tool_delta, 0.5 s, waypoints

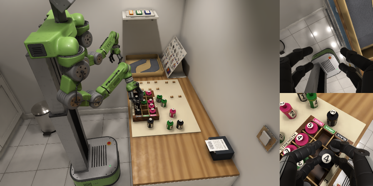R -9 855 956, 40 81 -43, -73 0 -68, 16, tips 18 -16 147, 18 16 146, -18 17 147, -18 -17 147. L -230 855 1528, 0 100 -1, 93 0 -37, 54, tips 18 35 147, 18 -35 146, -18 -35 146, -18 35 147. Base. Camera 992, 0 63 77, 100 0 0

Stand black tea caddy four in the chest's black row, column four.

R477499531500500500501t500500500i500500500m500496498r500504499 L500500500500500500501t500499500i500500500m500500500r500500499 B500500500
